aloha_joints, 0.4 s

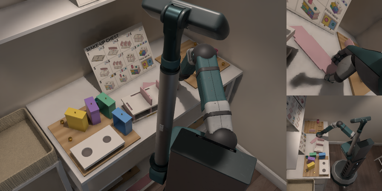R joints -35 58 90 -6 0, 578 380 795, 1 1 -100, 82 57 1, 46, tips 15 12 124, 21 74 126, 4 71 125. Torso joints 653. Base. Camera -578 -23 1980, 61 32 -73, 47 -88 0
[-0.609, 1.017, 1.569, -0.101, -0.001, 0.48, 0.015, 0.012, 0.124, 0.021, 0.074, 0.126, 0.004, 0.071, 0.125, 0.653, 0.000, 0.000, 0.000]

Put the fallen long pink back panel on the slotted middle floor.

[-0.560, 0.993, 1.625, -0.131, 0.000, 0.33, 0.015, 0.022, 0.123, 0.021, 0.068, 0.125, 0.004, 0.067, 0.124, 0.653, 0.000, 0.000, 0.000]
